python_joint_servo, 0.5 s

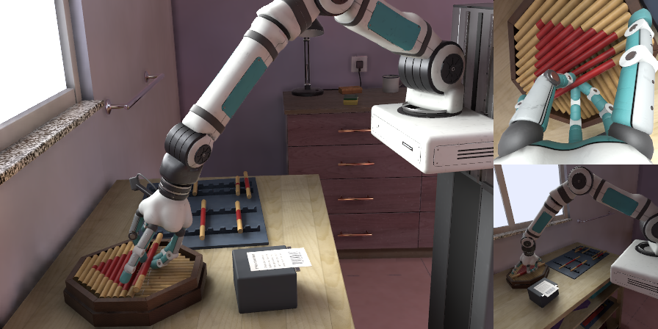R joints -22 52 83 -27 28 -127, 724 208 68, 37 -9 -93, -92 14 -38, 11, tips 0 -13 147, 101 -33 139, 8 11 146, -8 11 146, -96 -31 142. Torso joints 713. Base. Camera 649 1249 588, -11 -94 -31, -99 13 -4
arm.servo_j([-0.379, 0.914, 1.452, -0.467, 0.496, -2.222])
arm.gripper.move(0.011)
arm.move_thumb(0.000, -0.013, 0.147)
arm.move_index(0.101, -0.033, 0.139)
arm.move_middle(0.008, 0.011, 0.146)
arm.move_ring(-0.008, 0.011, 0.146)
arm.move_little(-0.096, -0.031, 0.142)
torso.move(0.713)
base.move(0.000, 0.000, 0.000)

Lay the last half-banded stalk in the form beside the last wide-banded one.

arm.servo_j([-0.378, 0.927, 1.447, -0.470, 0.486, -2.216])
arm.gripper.move(0.000)
arm.move_thumb(0.000, -0.009, 0.145)
arm.move_index(0.101, -0.032, 0.139)
arm.move_middle(0.008, 0.008, 0.145)
arm.move_ring(-0.008, 0.008, 0.146)
